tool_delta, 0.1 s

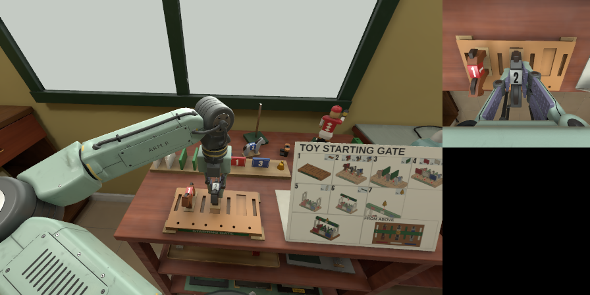R -17 433 345, 0 100 0, 100 0 -6, 19. Base. Camera 530, 0 62 78, 100 0 0

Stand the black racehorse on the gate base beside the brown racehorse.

R499499505500500500481 B500500500
